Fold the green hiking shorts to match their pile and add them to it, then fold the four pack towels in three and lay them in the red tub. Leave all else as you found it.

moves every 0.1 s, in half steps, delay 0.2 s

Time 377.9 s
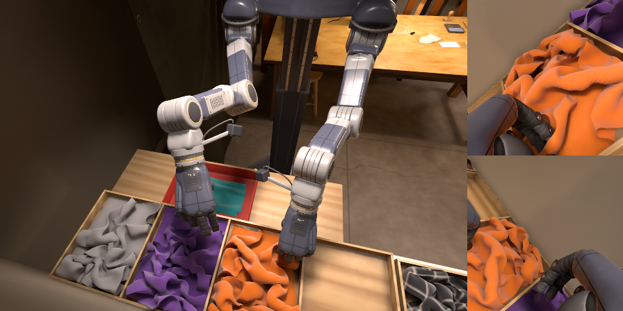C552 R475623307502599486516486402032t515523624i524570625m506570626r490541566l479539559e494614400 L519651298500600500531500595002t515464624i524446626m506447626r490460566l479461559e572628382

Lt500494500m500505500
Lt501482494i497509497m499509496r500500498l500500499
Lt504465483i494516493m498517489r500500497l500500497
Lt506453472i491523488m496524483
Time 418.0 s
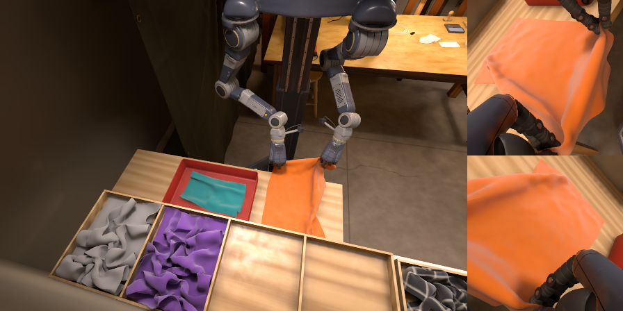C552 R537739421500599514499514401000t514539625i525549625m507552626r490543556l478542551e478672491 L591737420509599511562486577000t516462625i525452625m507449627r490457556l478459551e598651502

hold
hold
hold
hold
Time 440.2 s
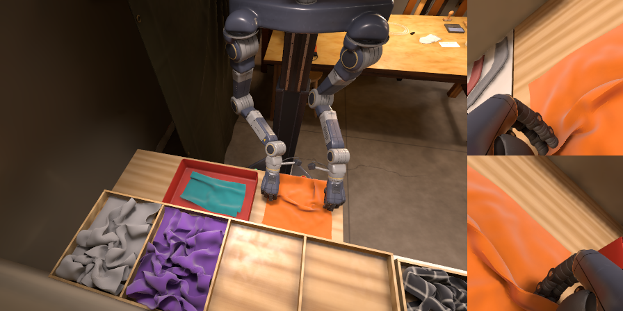C552 R526747383500600497478497402005t515533624i524553626m507552626r490540566l479539560e495688479 L584747369500600497510503599004t515466625i524446626m506448626r490460567l478461559e586683473

Rt500504500 Lt500492499m500503499
Rt502519494i497490496m498489495r500500499l500500499 Lt502480494i497508497m499510495r500500498l501500499
Rt504534485i494484493m497481490r500500497l500500497 Lt505464484i495514494m497517490r500500497l501500497
Rt506544474i492480489m497476485l501500497 Lt508453473i492520489m496523485r500500497
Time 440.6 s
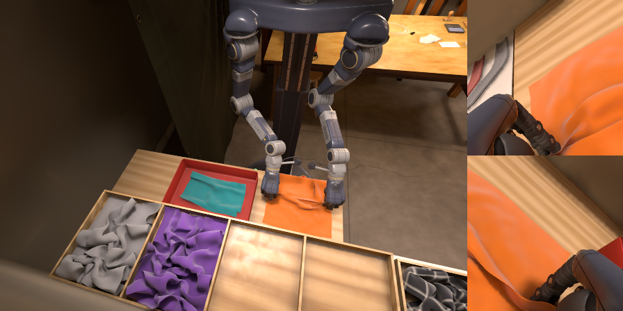C552 R526747383500600497478497402000t515535625i524548625m506552626r490540566l479539560e494688479 L584747369500600497510503599000t514465625i524453624m507450626r490460566l479461559e586683473

Rr500500497 Lr500500497l501500497
Ri492480489r500500497l501501498 Lr500500497
Rl500500498 L499506504r500500497l500500498
Rt507544475m497476485r500500497l500500498 Lr500500497l500500498
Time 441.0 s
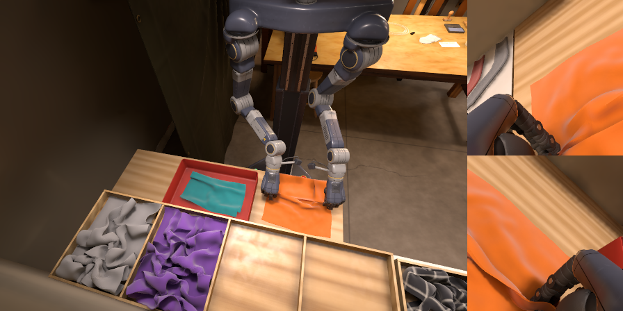C552 R526747383500600497478497402000t515536624i524548625m507551626r490540562l479540556e494688479 L584747369500600497510503599000t514463625i524454624m506452626r490460562l479461555e586683473

Rr500500497l500500498 Lr500500497l500500498
Rl500501498 Ll500499498
Rm497476485r500501498l500501498 Lr500499498
Ri491479488l500501498 Ll500499499
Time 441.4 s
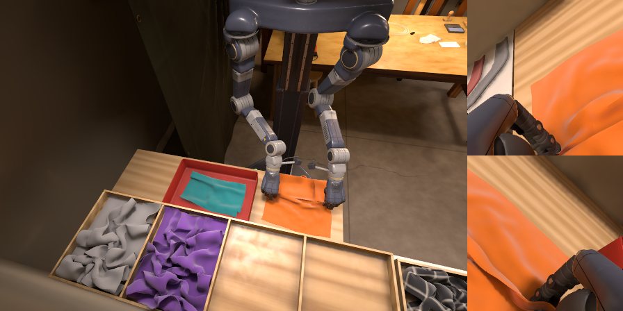C552 R526747383500600497478497402000t515536625i524548625m506550626r490540559l479540553e494688479 L584747369500600497510503599000t514462625i524454624m506452626r491460559l479460553e586683473

Rt507545474r500501498 Lr499499498l500499499
R497498503r499501499l500501499 L499498504r499499499
R497486503498500501500r499501499 L498486501500502502500l500499499
R498468501496500501500r499501499 L499466498496506501500t507455473r500498499
R499450504494500500500r500502499 L499448498494506500500
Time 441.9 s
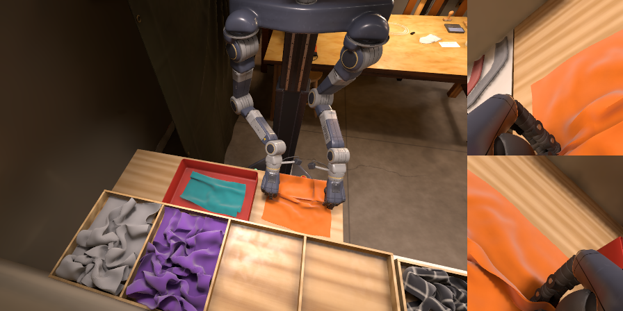C552 R526746383499600496478496403000t515536625i524547625m506549626r490542557l478542551e494688480 L584746369500600497511503599000t514462625i524454624m506453626r490459557l478459551e586683473

R499440504493500502500 L499440498491508502500
R500434502493500502500 L499434496491510502500
R500432500491500502500 L500432494491508502500e497498503
R498434500489500501500 L500434494491508502500
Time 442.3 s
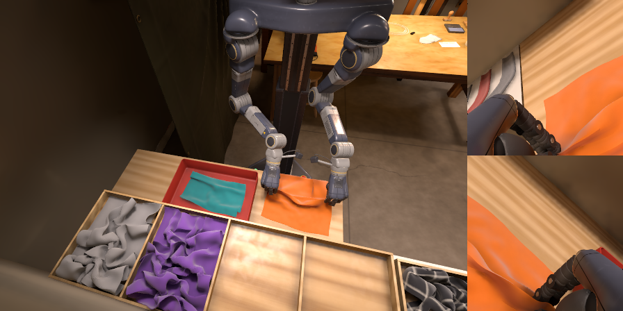C552 R525733383498600491478491403000t515536625i524547625m506549626r490543556l478542551e492688481 L583733368498600491517509598000t514462625i524454624m506453625r490457556l478458551e587682475

R497434497489498503500 L499434496489508501500
R497434497491498504500 L497432495489508503500
R497432497491500502500 L497434495491506504500
R495432495489500501500 L500434494491506504500
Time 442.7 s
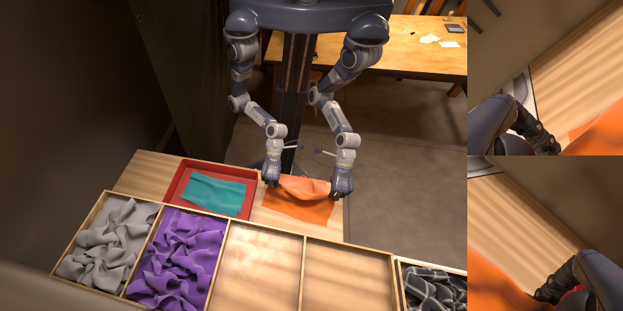C552 R525719382496599483479483404000t515536625i524547625m506549627r490543556l478542551e492688482 L583718366496599483523517596000t514462625i524454624m506453625r490457556l478458551e587682476

R496434493489498503500 L500434494489508503500
R496434493489498503500 L500432494489508503500
R494434492489500501500 L498432493489506503500
R493434494489500501500 L498434493489506503500
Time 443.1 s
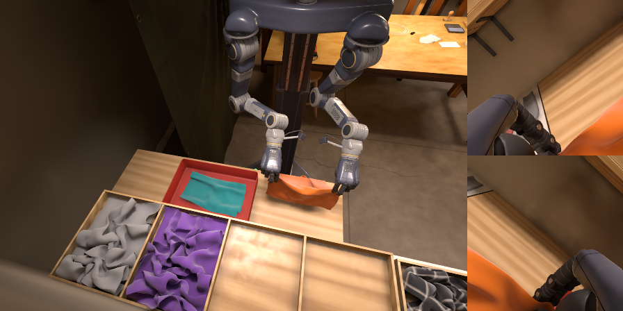C552 R524703380495597475480475405000t515537624i524547625m506548626r490543556l478542551e493688481 L582703364492597476527525593000t514462625i524454624m506453625r490457556l478458551e589683473

R493434494489500503500 L498434493491506504500
R495434495489500503500 L498434493491504502500
R493434494491500502500 L497434495491504504500
R493434494491500502500 L495434495491504504500
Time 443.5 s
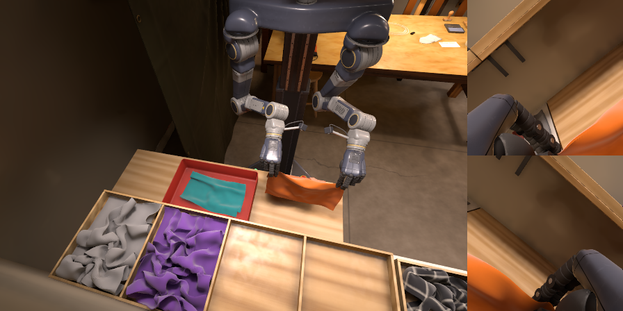C552 R522689378493594467481467408000t515537624i524547625m506548626r490543556l478542551e496689477 L582689362490594469530533589000t514462625i524454624m506453625r490457556l478458551e591685468

R493434496489500503500 L495432495489502503500
R491434496489500503500e526500478 L493432494489502503500
R491434496489500501500 L491434496491502504500
R493434496491500502500 L491434496491502504500
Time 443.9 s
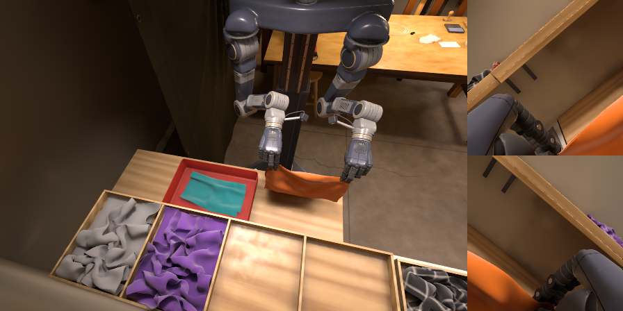C552 R520674375491591460481459411000t515537624i524547625m506548626r490543556l478542551e501689472 L580674360486591462531541586000t514462625i524454624m506453625r490457556l478458551e595688459

R489434495489500501500 L491434494491502504500
R489434495489500501500 L491434494491502504500
R489436495491500504500 L491436496491502504500
R491440496491500504500 L491440496491502504500
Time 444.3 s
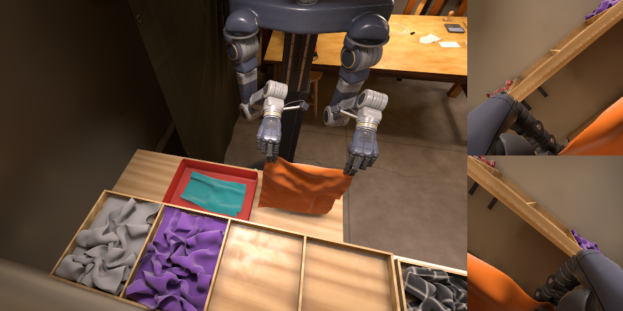C552 R518659374491588454482453414000t515537624i524547625m506548626r490543556l478542551e507688464 L578659358483588456531547582000t514462625i524454624m506453625r490457556l478458551e601689446

R490452498491500502500 L493450496493502502500e526492445
R492462500494500500500 L494462499493502502500e523492456
R496476501 L496476501e513494474
R498490501498500500500
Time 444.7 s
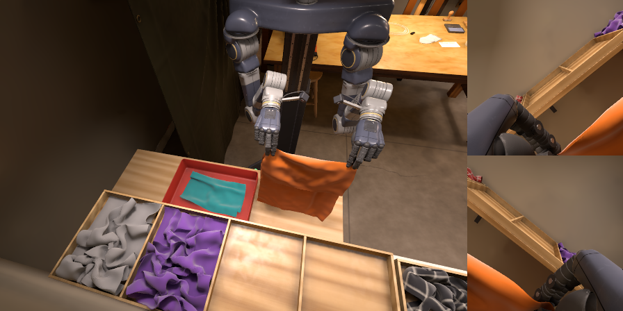C552 R516648372489585449483448417000t515537624i524547625m506548626r490543556l478542551e512685457 L577648356481585451531553579000t514462625i524454624m506453625r490457556l478458551e606687433

hold
hold
hold
L500498502
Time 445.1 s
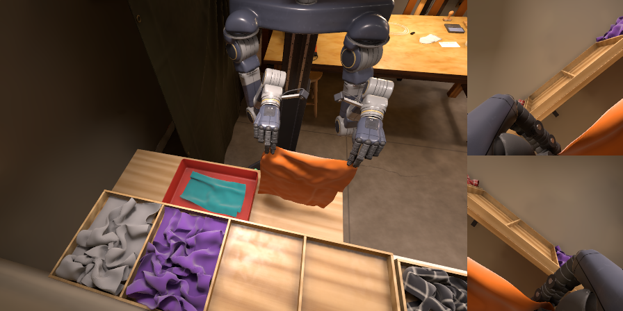C552 R516647372489585448483447417000t515537624i524547625m506548626r490543556l478542551e513685456 L576647356480585451531553579000t514462625i524454624m506453625r490457556l478458551e607687432

hold
hold
hold
hold
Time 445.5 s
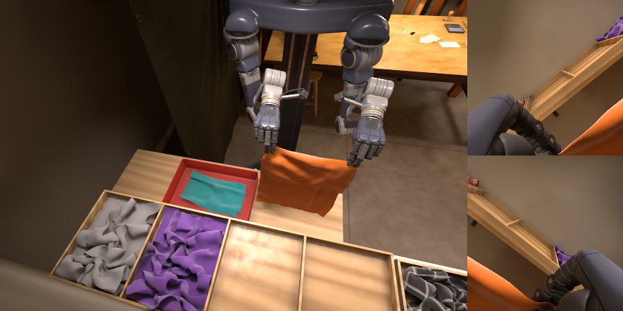C552 R516647372489585448483447417000t515537624i524547625m506548626r490543556l478542551e513685456 L576647356480585451531553579000t514462625i524454624m506453625r490457556l478458551e607687432

hold
hold
hold
hold
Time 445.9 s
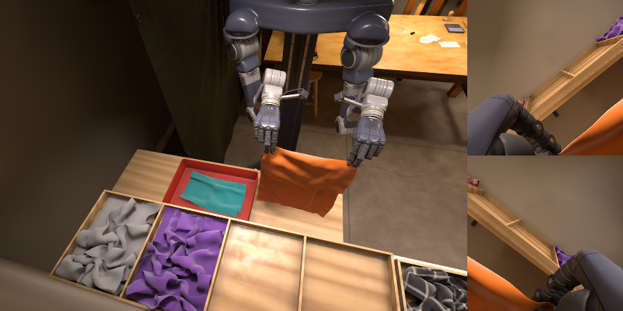C552 R516647372489585448483447417000t515537624i524547625m506548626r490543556l478542551e513685456 L576647356480585451531553579000t514462625i524454624m506453625r490457556l478458551e607687432

hold
hold
hold
hold
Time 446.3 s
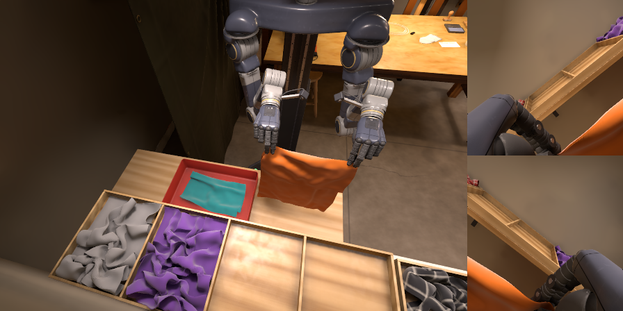C552 R516647372489585448483447417000t515537624i524547625m506548626r490543556l478542551e513685456 L576647356480585451531553579000t514462625i524454624m506453625r490457556l478458551e607687432

hold
hold
hold
hold
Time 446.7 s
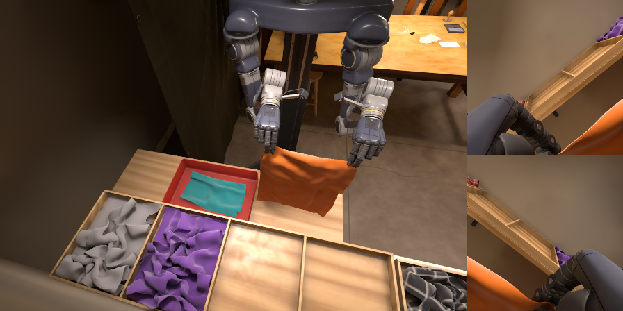C552 R516647372489585448483447417000t515537624i524547625m506548626r490543556l478542551e513685456 L576647356480585451531553579000t514462625i524454624m506453625r490457556l478458551e607687432

hold
hold
hold
hold
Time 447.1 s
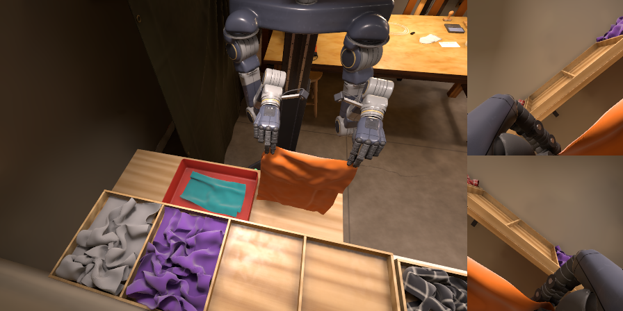C552 R516647372489585448483447417000t515537624i524547625m506548626r490543556l478542551e513685456 L576647356480585451531553579000t514462625i524454624m506453625r490457556l478458551e607687432

hold
hold
hold
hold
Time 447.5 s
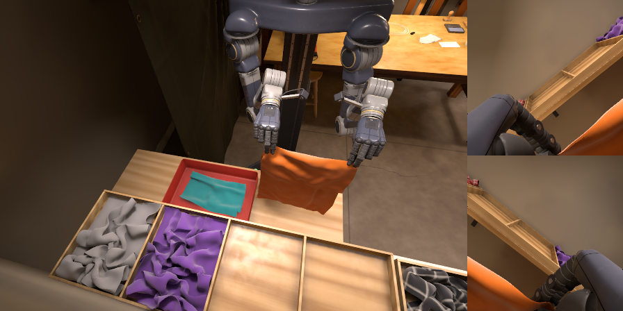C552 R516647372489585448483447417000t515537624i524547625m506548626r490543556l478542551e513685456 L576647356480585451531553579000t514462625i524454624m506453625r490457556l478458551e607687432

hold
hold
hold
hold
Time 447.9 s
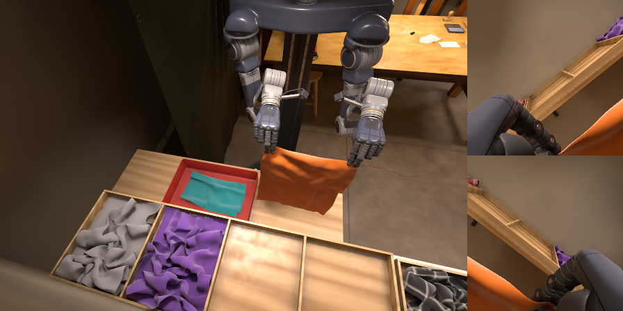C552 R516647372489585448483447417000t515537624i524547625m506548626r490543556l478542551e513685456 L576647356480585451531553579000t514462625i524454624m506453625r490457556l478458551e607687432

hold
hold
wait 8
R498488501498500501500 L496482501498500500500
R494474499496502501500 L492462498498502501500
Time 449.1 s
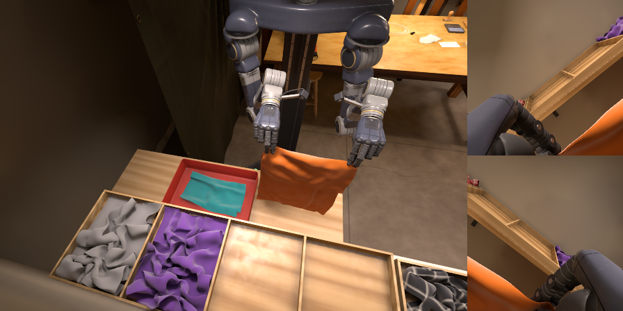C552 R516647372489585448483447417000t515537624i524547625m506548626r490543556l478542551e513685456 L576647356480585451531553579000t514462625i524454624m506453625r490457556l478458551e607687432

R489462495494504500500 L489448495495504503500
R485456494491504502500 L483442496493504502500
R472458497491506502500 L471444499493506502500
R458466502489508501500 L460452502491506504500
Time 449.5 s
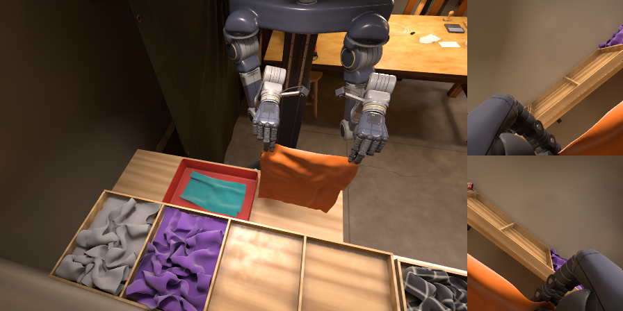C552 R514641371488583445482444419000t515537624i524547625m506548626r490543556l478542551e516683451 L574638355478583449532556577000t514462625i524454624m506453625r490457556l478458551e611682418

R448478510491508502500 L448470510491506504500
R440488516493506502500 L438486515493506502500
R440494518496504501500 L438492517495504503500
R440496518498504501500 L440494518495504503500
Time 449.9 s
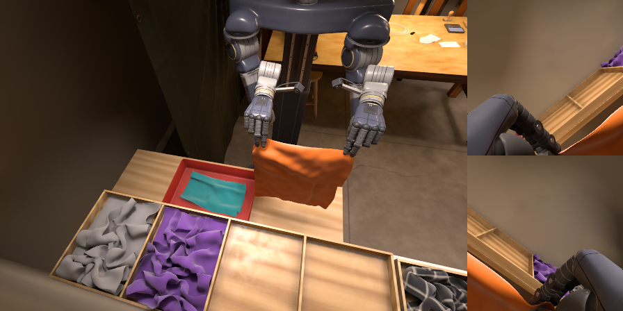C552 R505634371483579441478439424000t515537624i524547625m506548626r490543556l478542551e515682449 L565630355474580445534560572000t514462625i524455624m506453625r490457556l478458551e609678409

R440496518498506501500e491502502 L439496520
R441496520498506501500e491502502 L439498520498502501500
R441498520496504501500e485502502 L441498520496504501500
R441498520496504501500e484504500 L441498520
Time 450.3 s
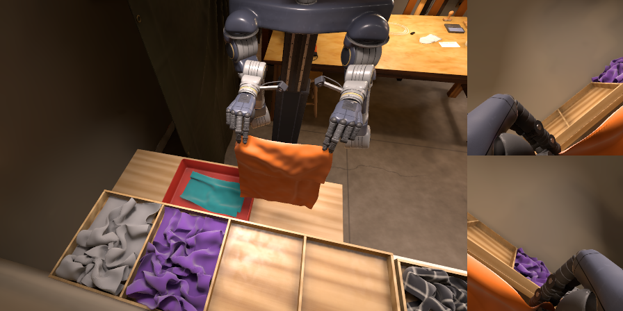C552 R491634374480578440476437426000t515537624i524547625m506548626r490543556l478542551e512683449 L551629359472578444535563570000t514462625i524455624m506453625r490457556l478458551e603677407

R441498522498504501500e482502498 L441498522498502501500
R443498523498504501500 L441498522498502501500
R443500523498504500500 L443498523498502501500
R443500523498504500500 L445500523498502501500e472488487
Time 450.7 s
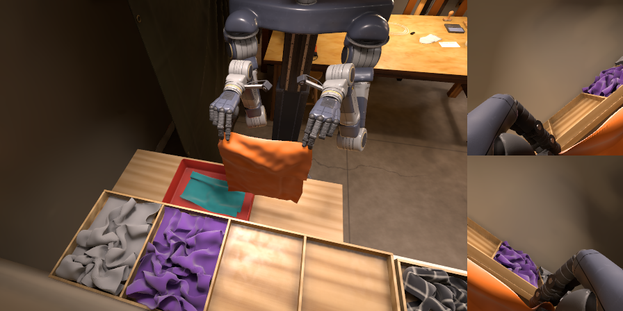C552 R478633378478576439475435428000t515537624i524547625m506548626r490543556l478542551e508684449 L538629363470576443536565567000t514462625i524455624m506453625r490457556l478458551e596675404

R444498525 L444500525
R444498527 L444498527
R444500527 L444500527500502500500
R444502527502500500500 L444500527
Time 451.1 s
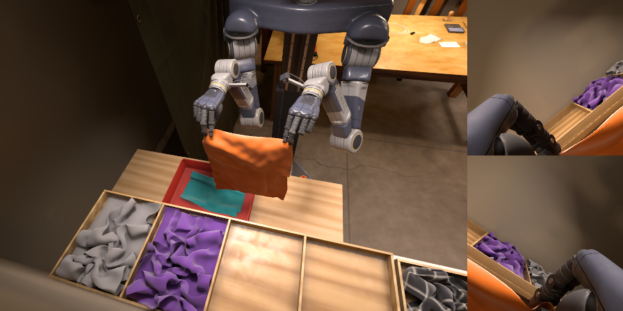C552 R465633383477575439473434430000t515537624i524547625m506548626r490543556l478542551e504683446 L525629368469576442536566566000t514462625i524455624m506453625r490457556l478458551e589672401

R445500529 L445502529
R447500530 L447502532500500500500
R449502532 L449502532
R449502532 L449502532e460480496
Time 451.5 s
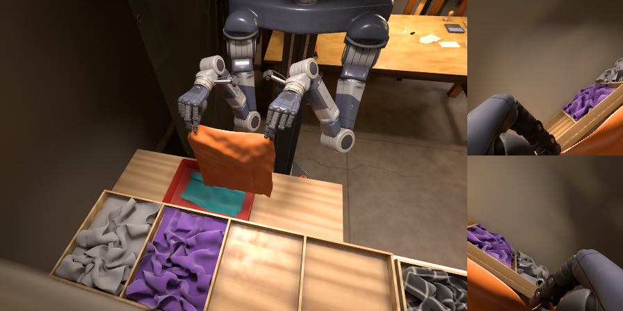C552 R452634389477576439473435429000t515537624i524547625m506548626r490543556l478542551e498681441 L512629373469576443537565566000t514462625i524455624m506453625r490457556l478458551e579669400

R448504534 L450504535502500500500e459480498
R450506535 L452504535e460482504
R453506538502500499500 L453506538
R457510539504500499500e467486485 L457512539500500498500
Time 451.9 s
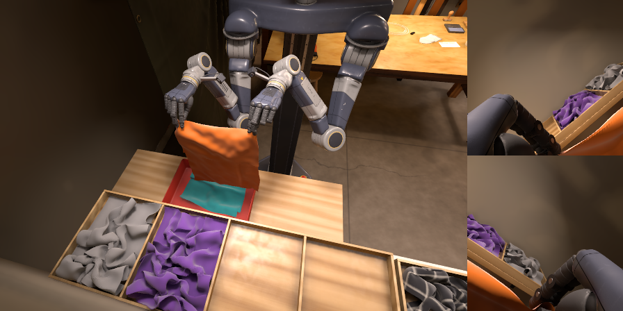C552 R440635396477576439473435429000t515537624i524547625m506548626r490543556l478542551e490679438 L500630380469576443536565567000t514462625i524455624m506453625r490457556l478458551e570665400

R467524539507500498500e476494496 L467524539507500496500
R479534536512500495500e485502509 L478534538512502495500
R488540532514500495500e495510519 L490540532512502495500
R495540528511500497500e506514524 L497542528509500496500
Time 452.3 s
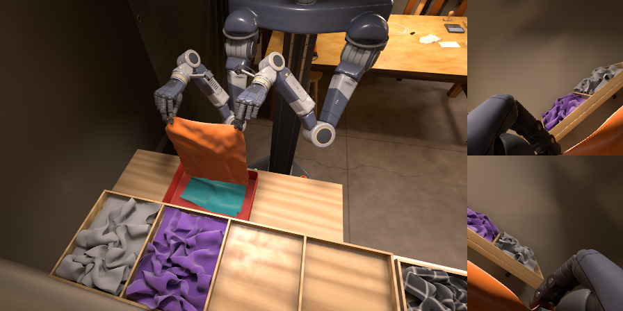C552 R431640404479579442472439426000t515537624i524547625m506548626r490543556l478542551e484678437 L491635389471579446538561569000t514462625i524455624m506453625r490457556l478458551e563664403

R500534523507500498500e511514521 L499534522507500496500
R502524517504500499500 L500524516505500497500
R502512509 L502512509502500499500
hold
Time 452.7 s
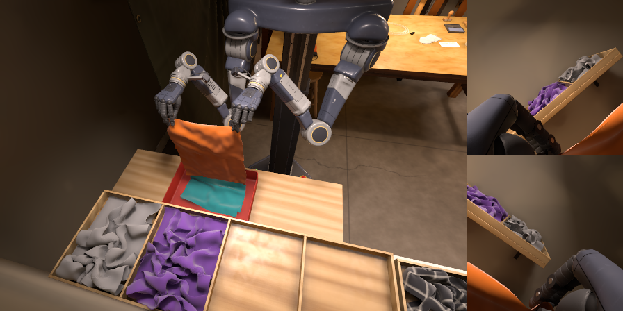C552 R429648410481583448471445422000t515537624i524547625m506548626r490543556l478542551e486681442 L489643394473583452540555573000t514462625i524455624m506453625r490457556l478458551e563666407

hold
hold
hold
hold
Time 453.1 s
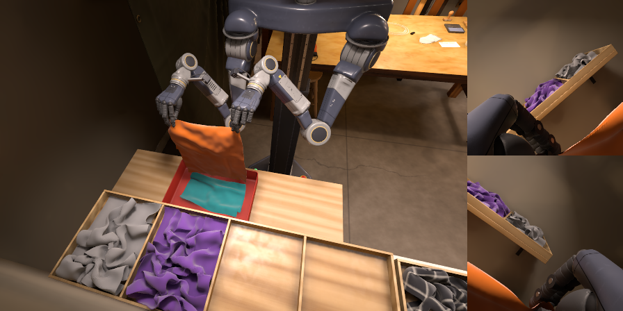C552 R429649410481584449471445422000t515537624i524547625m506548626r490543556l478542551e486681443 L489644395474584452540554573000t514462625i524455624m506453625r490457556l478458551e563667407

L506498501
R506498501 L508498502
hold
hold
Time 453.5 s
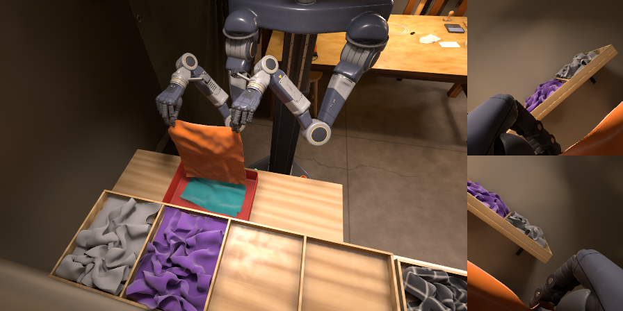C552 R429649410481584449471445422000t515537624i524547625m506548626r490543556l478542551e486681443 L489644395474584452540555573000t514462625i524455624m506453625r490457556l478458551e564667407

hold
hold
hold
hold
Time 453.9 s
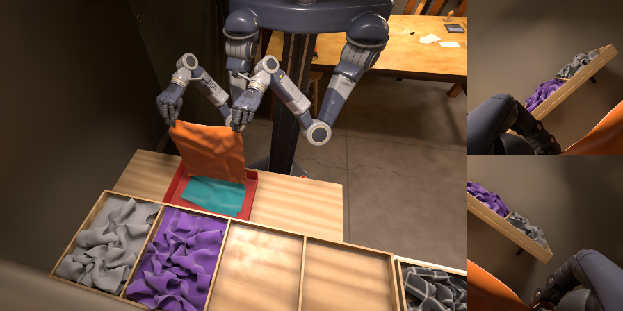C552 R430649410481584449471445422000t515537624i524547625m506548626r490543556l478542551e486681443 L490644395474584452540555573000t514462625i524455624m506453625r490457556l478458551e564667407

hold
hold
hold
hold
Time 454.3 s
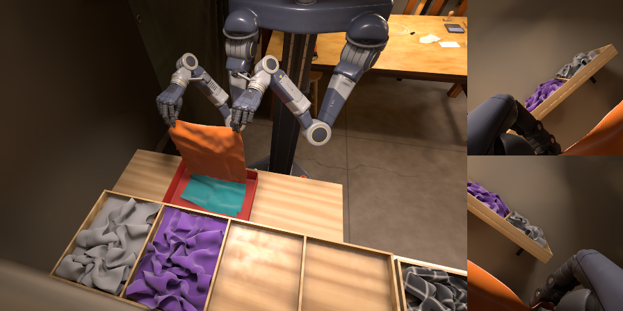C552 R430649410481584449471445422000t515537624i524547625m506548626r490543556l478542551e486681443 L490644395474584452540555573000t514462625i524455624m506453625r490457556l478458551e564667407

hold
hold
hold
hold
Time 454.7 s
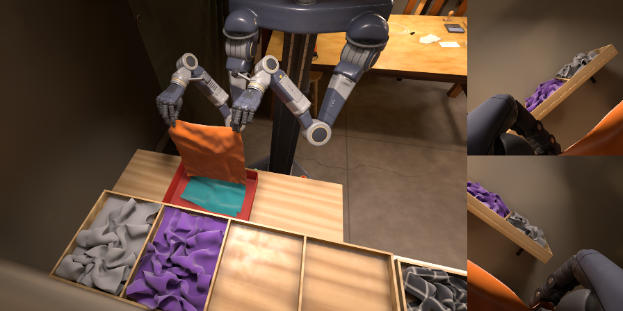C552 R430649410481584449471445422000t515537624i524547625m506548626r490543556l478542551e486681443 L490644395474584452540555573000t514462625i524455624m506453625r490457556l478458551e564667407

hold
hold
hold
hold
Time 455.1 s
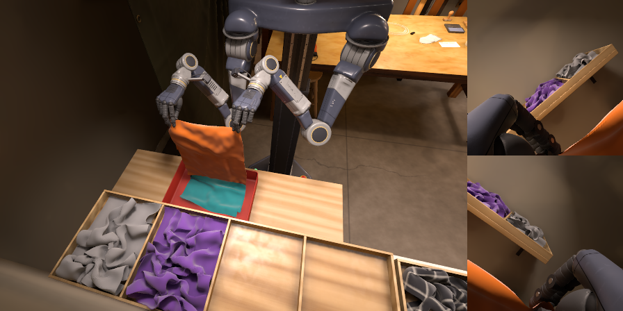C552 R430649410481584449471445422000t515537624i524547625m506548626r490543556l478542551e486681443 L490644395474584452540555573000t514462625i524455624m506453625r490457556l478458551e564667407

hold
hold
hold
hold
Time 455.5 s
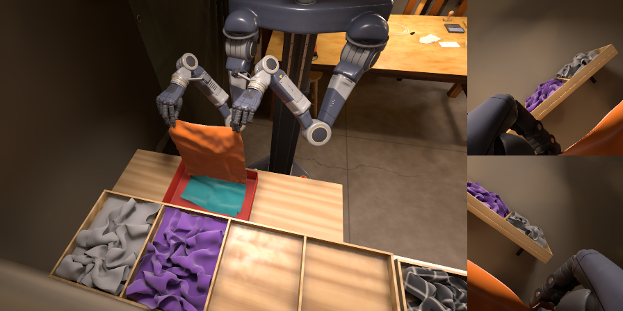C552 R430649410481584449471445422000t515537624i524547625m506548626r490543556l478542551e486681443 L490644395474584452540555573000t514462625i524455624m506453625r490457556l478458551e564667407

hold
hold
hold
R501506496504500499500 L501514496502500499500
R500518492507500498500 L501530490505500497500
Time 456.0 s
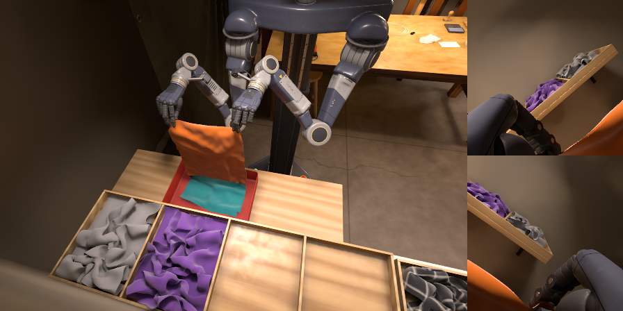C552 R430649410481584449471445422000t515537624i524547625m506548626r490543556l478542551e486681443 L490644395474584452540555573000t514462625i524455624m506453625r490457556l478458551e564667407

R498526483511500497500 L498540483507500496500
R498534477514500495500 L497544479510500494500
R495538472512500495500 L495544472512500495500
R494538467509500496500 L494540467511500497500
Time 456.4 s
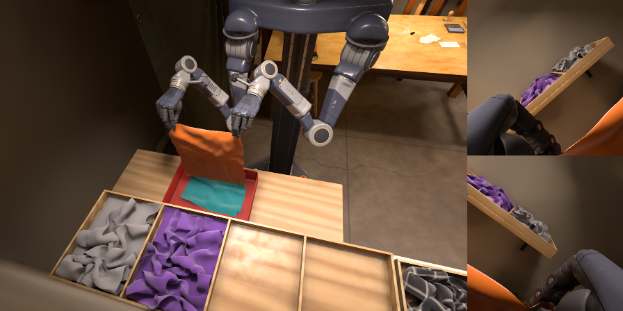C552 R429654407483587455469451418000t515537624i524547625m506548626r490543556l478542551e488682444 L489651392476587456542550576000t514462625i524455624m506453625r490457556l478458551e568670408

R492536465509502498500 L492538465509500496500
R493536463509502498500 L493536463507500496500
R493534463507500498500 L493534461507500496500
R493532461507500498500 L491534461507500496500
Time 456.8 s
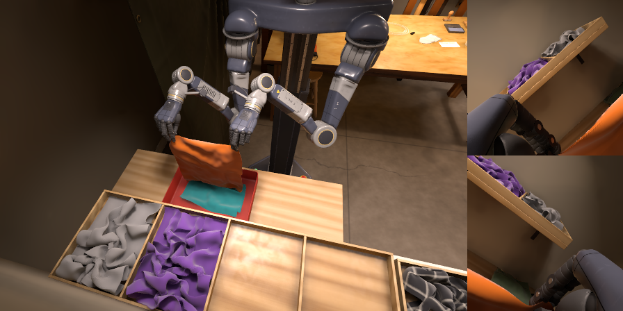C552 R427663400485591462468459415000t515537624i524547625m506548626r490543556l478542551e491683446 L487661384480591463544542580000t514462625i524454624m506453625r490457556l478458551e571672408

R491532461507500498500 L491534461507500498500
R491532461507500498500 L491532461507500498500
R491534463507500498500 L493534463507500498500e507496487
R493534463506500500500 L493534463505500497500
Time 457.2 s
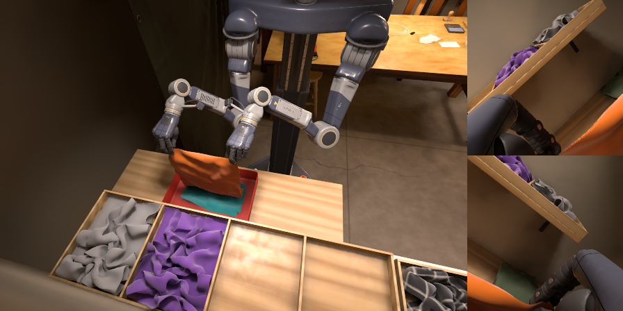C552 R424671391488594467467465412000t515537624i524547625m506548626r490543556l478542551e492683445 L484669375483593469545536582000t514461625i524454624m506453625r490457556l478458551e572672407

R493534463504500499500 L493536463505500497500
R493536463504500499500 L492536465505500497500
R492536465504500499500 L492536465504500499500
R492536465504502499500 L492536465504500499500
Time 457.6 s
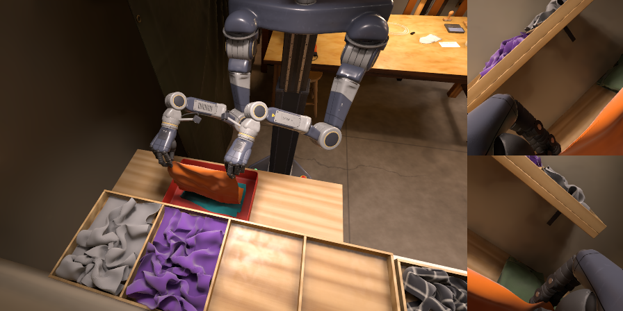C552 R422680382490595472466470411000t515537624i524547625m506548626r490543556l478542551e492682443 L482678367486595473546530584000t514461625i524454624m506453625r490457556l478458551e573671405

R492536465504502499500 L494536466505500497500
R494536466504500499500 L495538464505500497500
R494536466504500499500e501490482 L492538465504500499500
R492538467504500499500 L492536465504500499500
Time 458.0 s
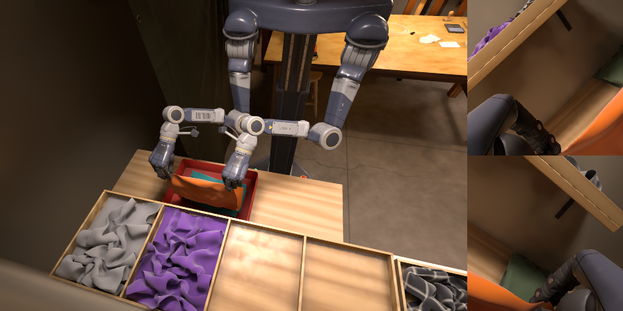C552 R420688374491597476466474410000t515537624i524547625m506548626r490543556l478542551e491681441 L480686359488597477546526585000t514461624i524454624m506453625r490457556l478458551e573670404

R494536467504500499500 L493534469504500499500
R495532472i491480489 L495532472502500499500
R497524479502500500500 L497524479502500499500
R498516485502500500500 L500518485
